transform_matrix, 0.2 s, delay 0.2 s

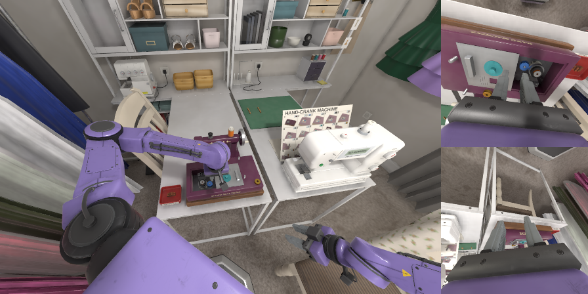R 363 -115 123, 16 56 -81, -96 28 0, 40. L 406 241 138, 14 12 -98, -65 76 0, 27. Base. Camera 119 41 719, 58 35 -74, 52 -85 0
right matrix: -0.226 -0.960 0.164 0.363 -0.777 0.279 0.565 -0.115 -0.588 0.000 -0.809 0.123; gripper: 0.040
left matrix: -0.750 -0.647 0.139 0.406 -0.635 0.763 0.123 0.241 -0.186 0.004 -0.983 0.138; gripper: 0.027
base: 0.000 0.000 0.000

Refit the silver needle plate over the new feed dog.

right matrix: -0.225 -0.960 0.164 0.363 -0.776 0.279 0.566 -0.115 -0.590 0.000 -0.808 0.123
left matrix: -0.759 -0.651 0.005 0.400 -0.651 0.759 0.000 0.179 -0.003 -0.003 -1.000 0.144
